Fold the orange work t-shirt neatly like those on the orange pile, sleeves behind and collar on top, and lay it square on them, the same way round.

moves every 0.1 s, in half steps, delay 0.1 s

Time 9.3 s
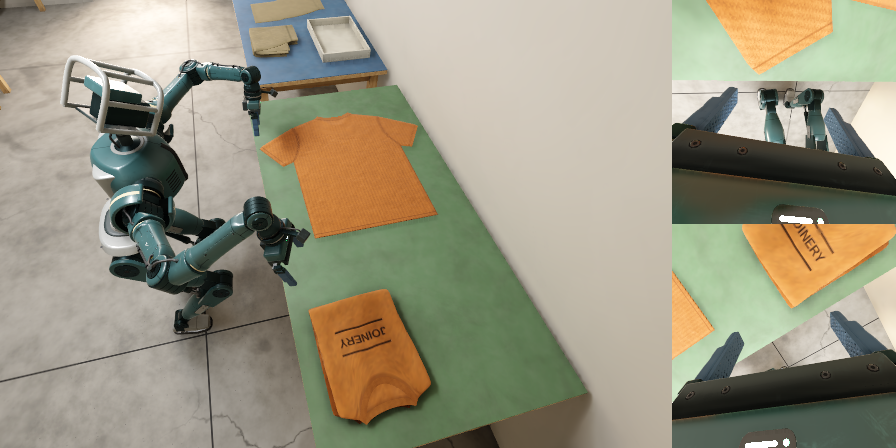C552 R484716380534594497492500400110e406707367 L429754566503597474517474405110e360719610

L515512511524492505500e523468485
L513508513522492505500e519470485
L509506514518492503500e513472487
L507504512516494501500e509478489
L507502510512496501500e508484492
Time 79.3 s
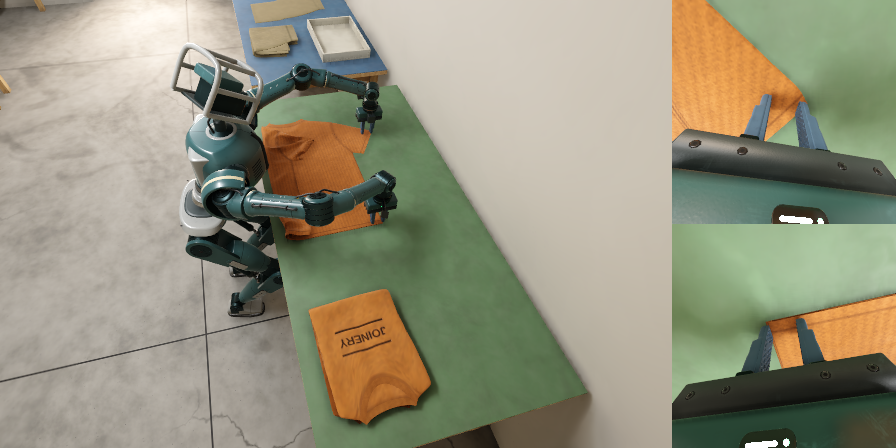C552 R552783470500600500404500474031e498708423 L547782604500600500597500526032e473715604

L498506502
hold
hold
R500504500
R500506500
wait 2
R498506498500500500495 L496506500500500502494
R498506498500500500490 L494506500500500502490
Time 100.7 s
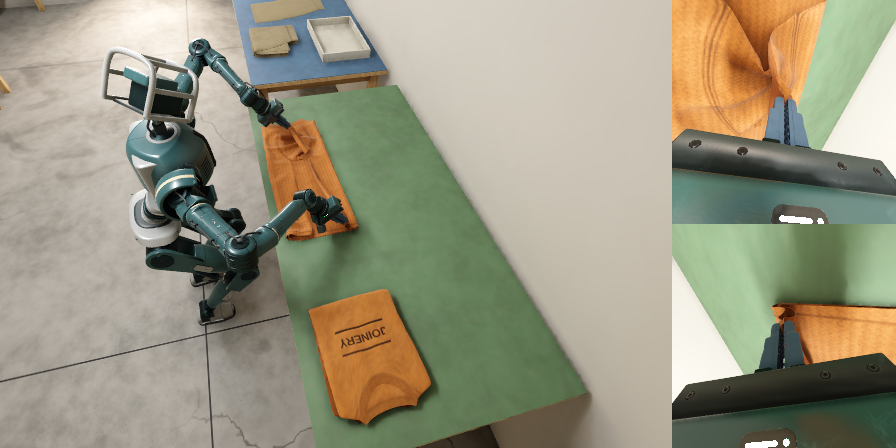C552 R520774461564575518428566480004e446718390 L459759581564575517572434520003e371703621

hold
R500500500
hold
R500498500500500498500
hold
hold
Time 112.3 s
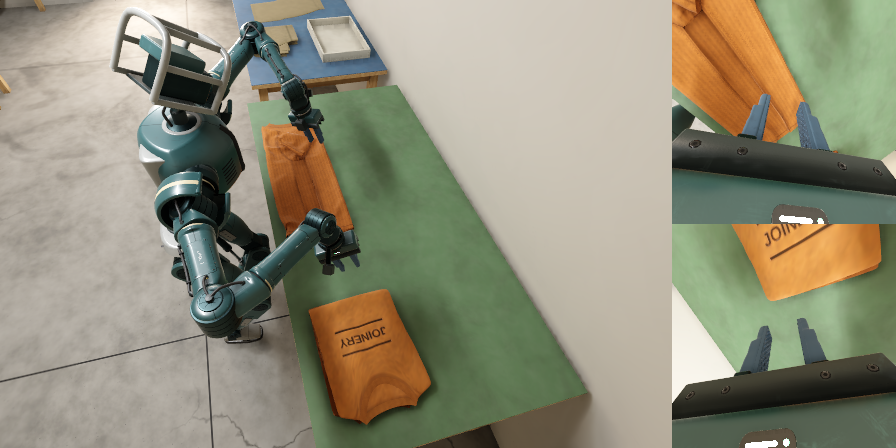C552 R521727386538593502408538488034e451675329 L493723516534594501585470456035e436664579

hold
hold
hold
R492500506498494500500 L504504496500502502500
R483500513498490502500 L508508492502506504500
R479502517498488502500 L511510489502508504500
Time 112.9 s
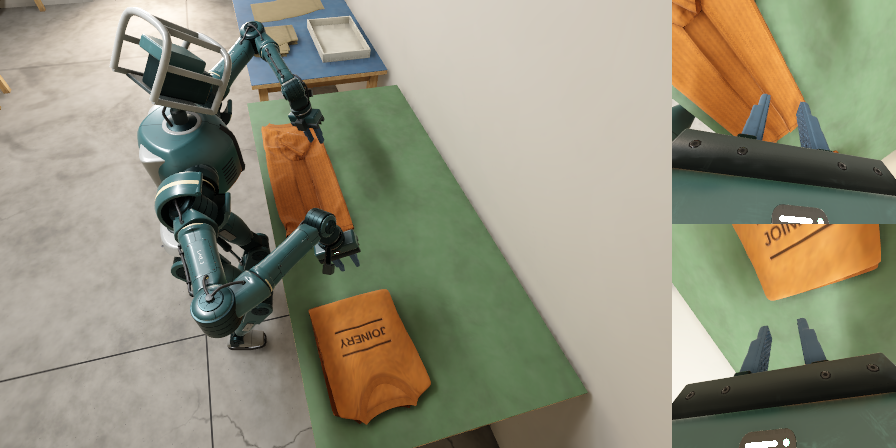C552 R520727387537593502408537486034e451675329 L493723516534594501585470456035e436664579

R479502519498486502500 L511510487502508504500
R479502521498484504500 L511512487502508504500
R477504521496484504503 L511512485504510506503
R473506524496482504500 L513514483504510506500
R471506526496480504500 L515516481502510506500
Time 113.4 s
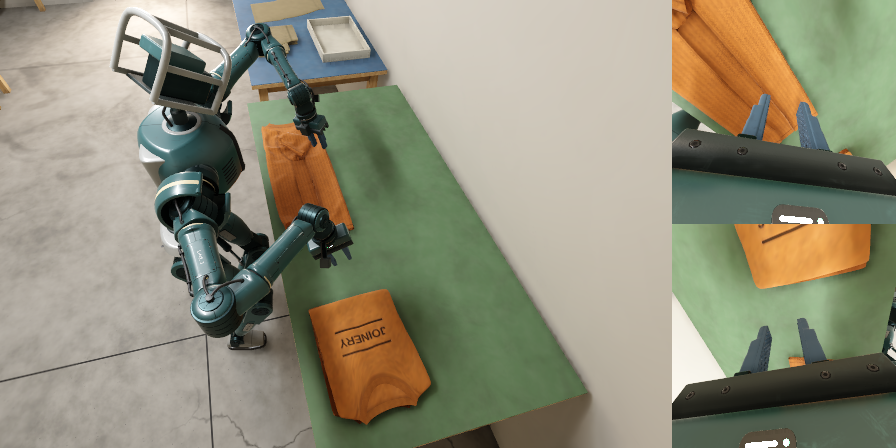C552 R514727392534594505410534473037e451675329 L496726513530596501582475448035e442664575

R470508530496478504500 L517518481502512506500
R468510532496476504500 L517520479504514508500
R464512536496474506500 L519522475504516508500
R464514536496472506503 L521524473504516508503
R462518540494468506500 L520528469505516510500
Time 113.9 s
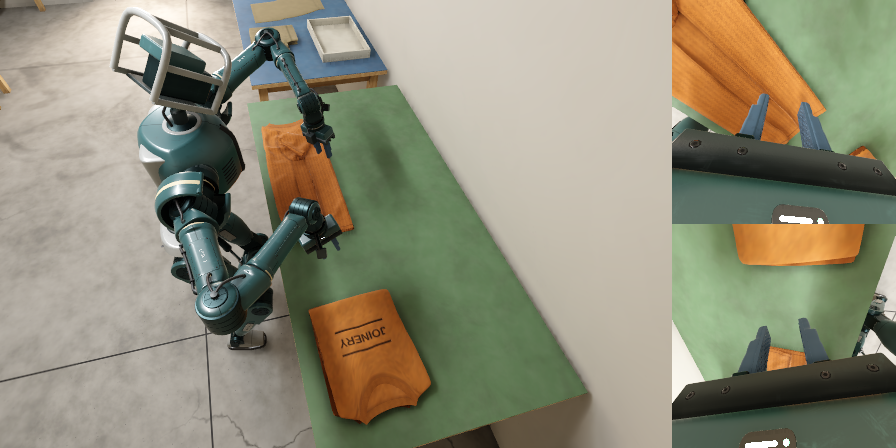C552 R506729400529595508417529453037e453674331 L501731507523597502576483438038e451665569

R462520542494468506504e527482519 L520528469507516510504
R460522544494466506500 L520532465507518510500
R460524544494466506500 L520534465505520510500e539510454
R461530546494464508500 L522536463505520512500
R463532548494464508503 L522536461507520510503
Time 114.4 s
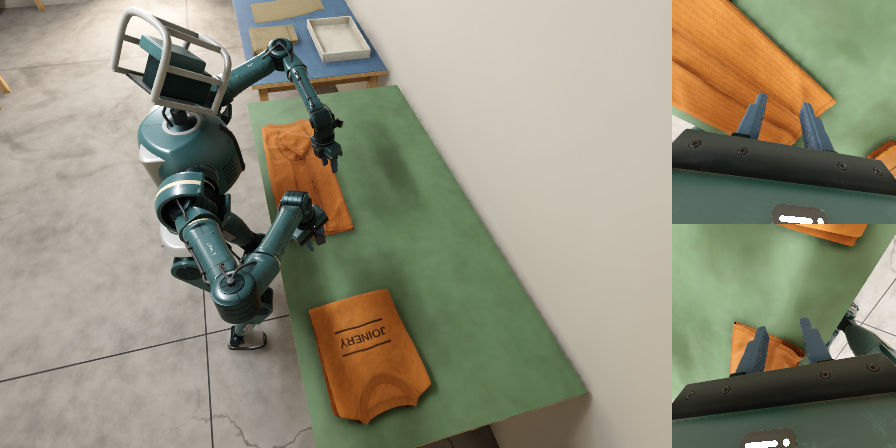C552 R495735412521597511434522428041e461670336 L507740498514599504566493425042e462668558

R465532548494464506500 L520538459507520510500
R465534550494462506500 L518538459507520510500
R469534548494464508500 L516538459505518510500
R473534546494466506500e551494557 L516538459504516508500
R475534546494466506500e550496561 L516538457502516506500
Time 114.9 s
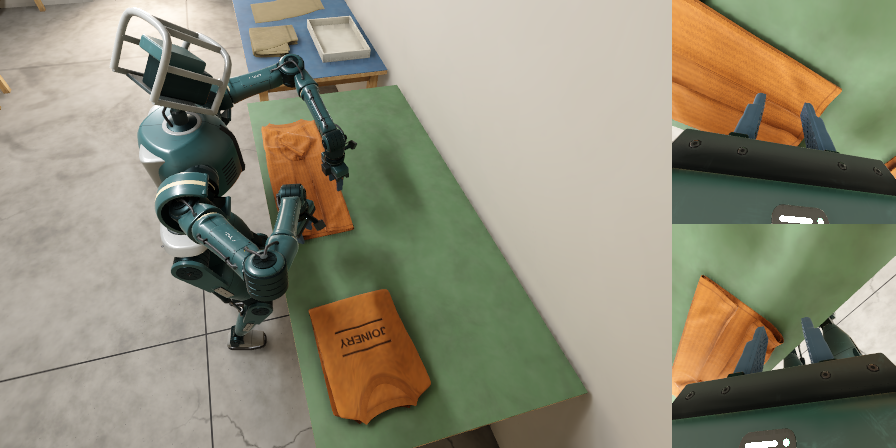C552 R486744425510599510461513409044e475669348 L512750487505600508551504414045e472674543

R476534543496466506503e543504558 L514538459500514506500
R478538541500468504500 L514538461500512506500
R480540539502472502500 L512536461502512504500
R482542535502472502500 L512534463502510504500
R486542533502474502500 L510532465500510502500
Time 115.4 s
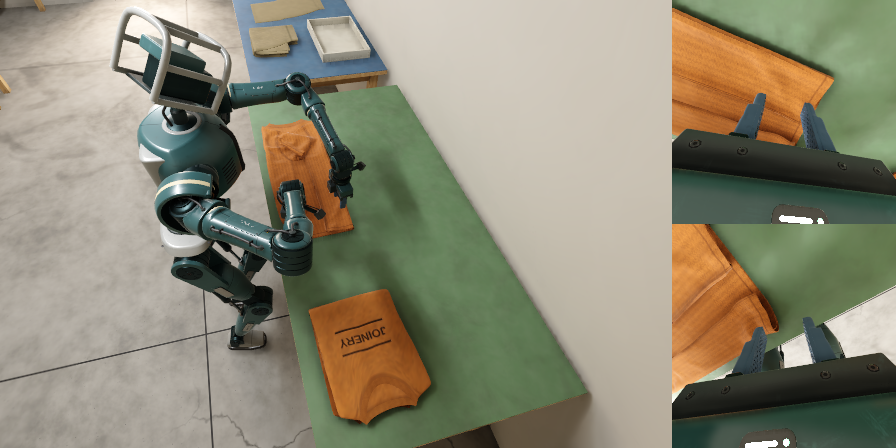C552 R480754437503599510490510401047e487671363 L516760476501600510539509409045e477682530

R486542531502476500500 L510530467500510502500
R487540527502478500500 L508528471500508502500
R489538523502482502500 L509526473500506504500
R491534521500484502500 L507524476500506504500
R493532520500484500500 L507520478500506502500
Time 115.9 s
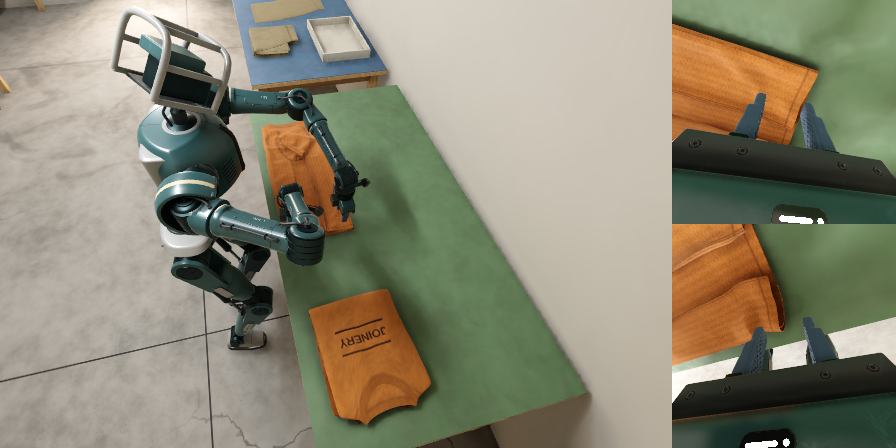C552 R476765445499599511512511401047e492678373 L519768468498599511532511406045e478689519

R493530518502486500500 L505520480500506500500
R493528516502486502500e507514522 L505518482502506502500
R497524514502488502500e505510526 L505516484502504502500
R497516510500492500500e505506518 L501510490
hold
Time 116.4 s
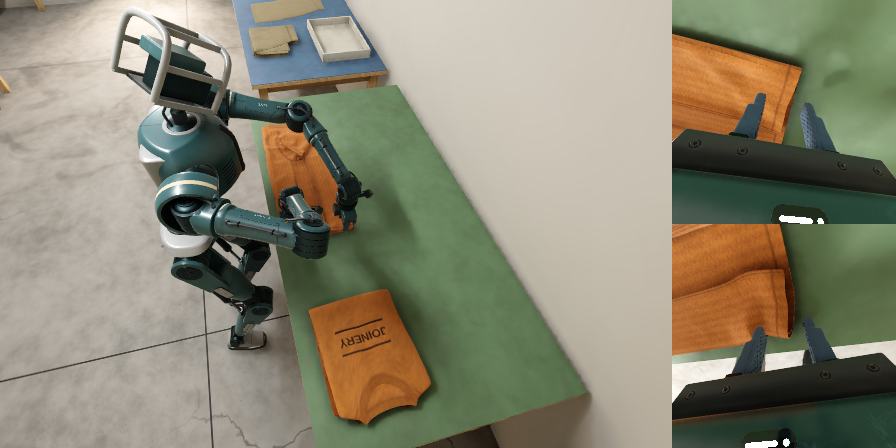C552 R475774449497599512525512404047e495683380 L520774463496599512526513404045e478694510

L500502500
hold
hold
R502506500 L500504502
R502514500 L498510502
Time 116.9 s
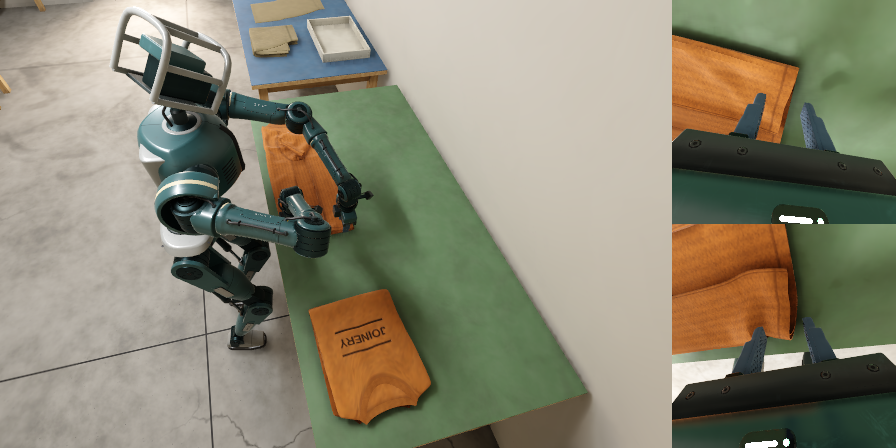C552 R474774450497599512526512404047e495683381 L521774462497599512526512404045e478695510

R500522500 L498518502
R500526500 L498524504500502500500
R502530500 L498524504
R502530500 L498524504e498506498
R500524500 L496520502
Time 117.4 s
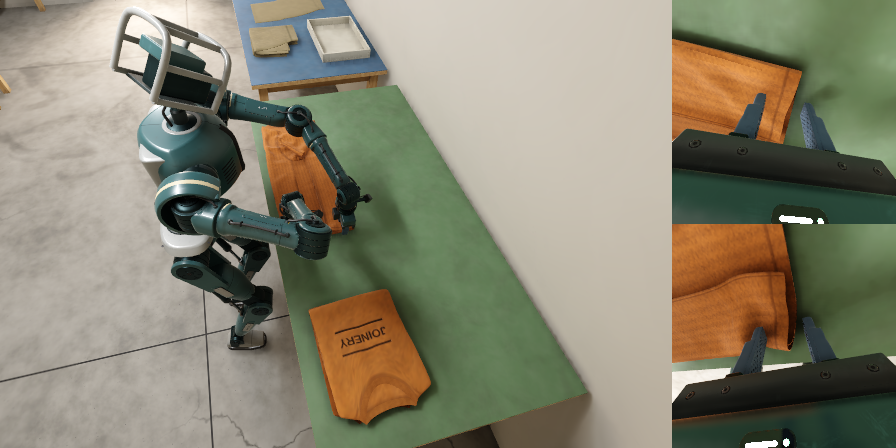C552 R475781450497599511526512404047e495687382 L520780463497599512526512404045e477698510

R502516500 L498514500
hold
R500506500
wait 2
L500504500
L500506500
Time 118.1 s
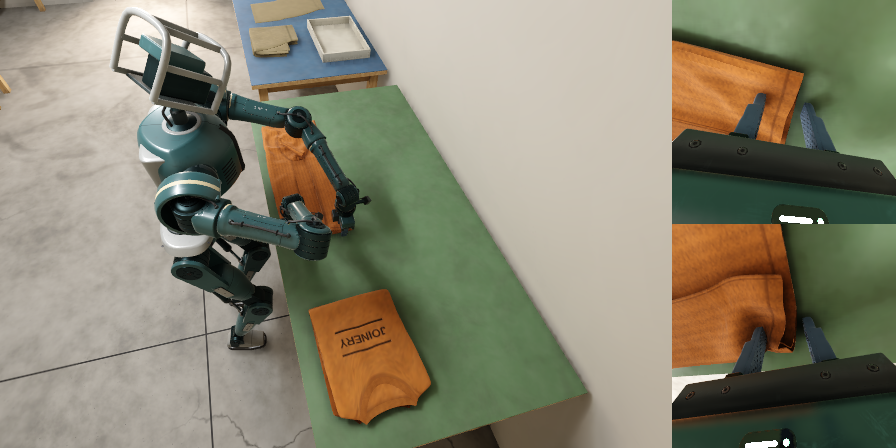C552 R475783450497599511526511404047e496689383 L520782464497599512526512404045e477699509

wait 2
R500504502502500500493 L500506504500500500495
R498504504502500500487 L500506506500500500489
R497504510 L498506508
R497504512502500502492 L499506510502498502494
R499504510 L499506512
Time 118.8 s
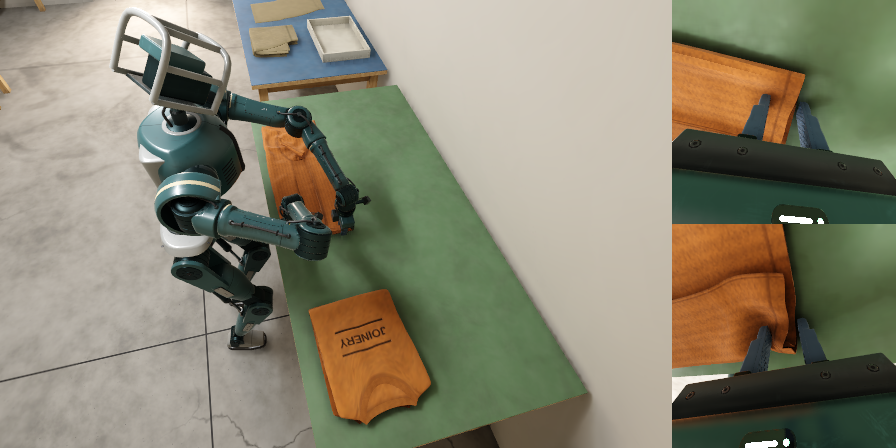C552 R475784450497599511526511404035e496690383 L520783464498599511525511404034e477699510

R498502508502500500493 L499504512502500502490
R498502506 L499504512
R498502506500500500494 L498504508500500500495
R498502506 L498504506
R500504504500500500493 L498504506500500500492
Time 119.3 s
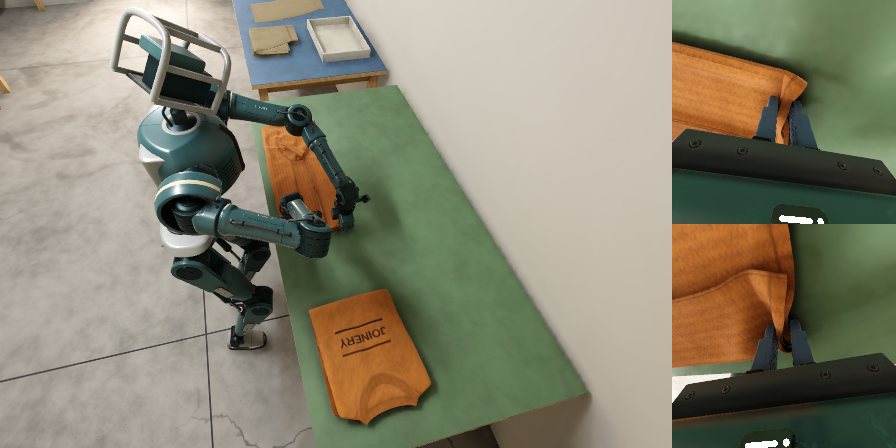C552 R474784452497599512526512404015e496690385 L519783466497599512526512404015e477699512

R500502506 L498504508500500500492
R498502506 L498506506
L498506506
R500504500
hold
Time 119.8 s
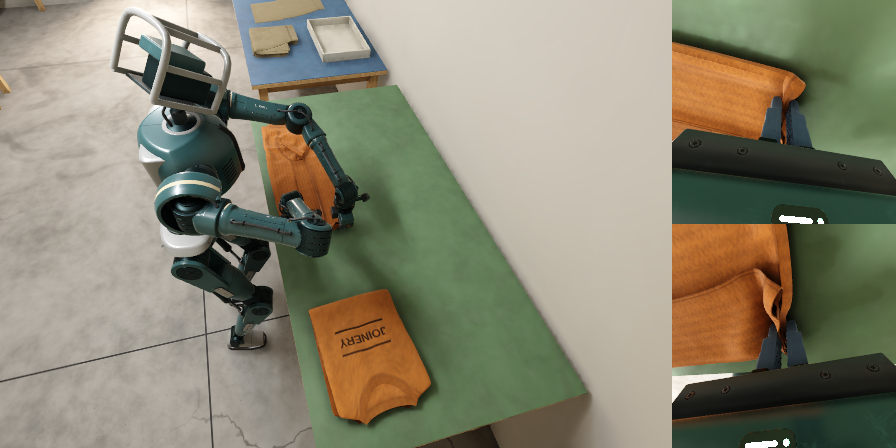C552 R474784454497599512526512404009e496691386 L519782467497599512526512404008e477698513

hold
hold
R500504500
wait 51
R500488500 L500488502
R500472500 L500472504
R500462502 L498462504
R498458502 L498458504
